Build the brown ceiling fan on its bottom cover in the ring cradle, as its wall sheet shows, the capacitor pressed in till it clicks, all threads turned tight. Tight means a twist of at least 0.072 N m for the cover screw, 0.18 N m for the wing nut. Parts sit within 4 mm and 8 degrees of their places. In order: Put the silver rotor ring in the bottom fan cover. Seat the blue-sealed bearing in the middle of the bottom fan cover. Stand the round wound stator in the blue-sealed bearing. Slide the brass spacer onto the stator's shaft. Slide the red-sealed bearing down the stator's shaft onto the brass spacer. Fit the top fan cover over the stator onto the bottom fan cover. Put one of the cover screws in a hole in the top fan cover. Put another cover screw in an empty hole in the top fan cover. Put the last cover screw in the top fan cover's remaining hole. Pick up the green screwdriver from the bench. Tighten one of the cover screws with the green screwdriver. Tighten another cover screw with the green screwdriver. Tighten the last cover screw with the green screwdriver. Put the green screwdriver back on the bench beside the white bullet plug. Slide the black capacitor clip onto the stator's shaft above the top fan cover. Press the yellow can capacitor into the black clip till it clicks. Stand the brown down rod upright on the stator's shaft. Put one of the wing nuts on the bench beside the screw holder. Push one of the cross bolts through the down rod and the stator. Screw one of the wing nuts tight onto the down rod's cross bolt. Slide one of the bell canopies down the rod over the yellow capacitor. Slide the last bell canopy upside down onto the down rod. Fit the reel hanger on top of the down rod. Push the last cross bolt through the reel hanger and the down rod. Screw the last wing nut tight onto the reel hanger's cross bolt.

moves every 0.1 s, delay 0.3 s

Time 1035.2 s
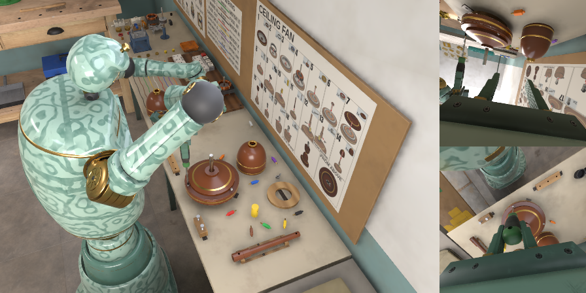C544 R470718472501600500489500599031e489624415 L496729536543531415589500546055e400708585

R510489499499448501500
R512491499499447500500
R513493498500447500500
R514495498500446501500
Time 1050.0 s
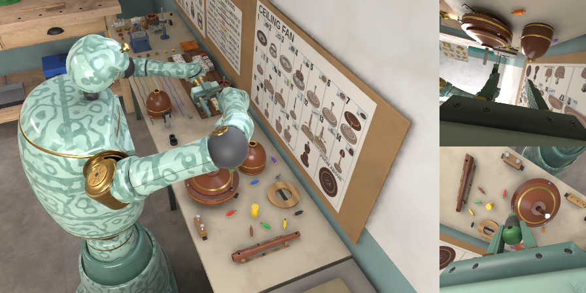C544 R509719467501600499417501556031e503642399 L496729536543531415589500546055e400708585

R501504497499557497500
R501504497499557497500
R501504497499557497500
R501504498498557496500
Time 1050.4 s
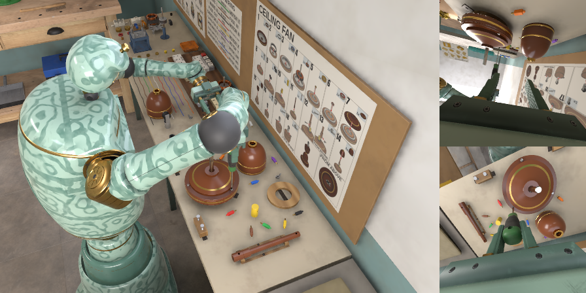C544 R509719466500600499494501600031e497632404 L496729536543531415589500546055e400708585

R501504498498557496500
R501504497498557496500
R501504497499557496500
R501504497498545496500
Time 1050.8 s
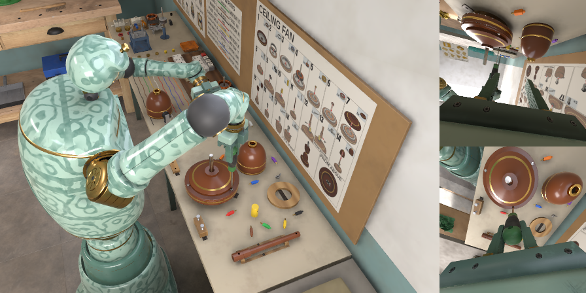C544 R509719466500600499561501580031e492626408 L496729536543531415589500546055e400708585

R502504498498523497500
hold
R502504497498501498500
hold
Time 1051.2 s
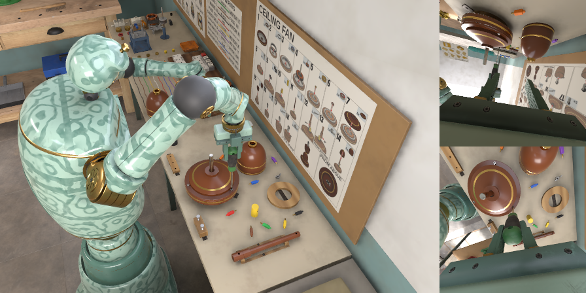C544 R508719467500600500599500517031e485620415 L496729536544531415589500546055e400708585

hold
R501496498499500499500
R501493497498496498500e500499495
R500494498498478498500e514510484
